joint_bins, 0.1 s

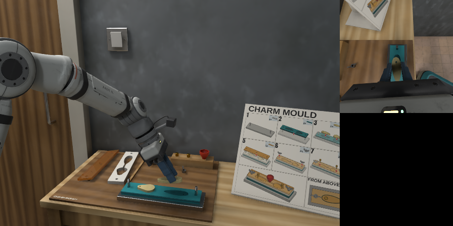R joints -8 17 104 -37 51 -94, 610 -29 93, 28 -44 -86, -83 -56 1, 25. Torso joints 321. Base. Camera 50 -509 498, 72 63 -28, 66 -75 0

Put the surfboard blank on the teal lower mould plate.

129 131 128 126 127 133 40 128 128 128 128
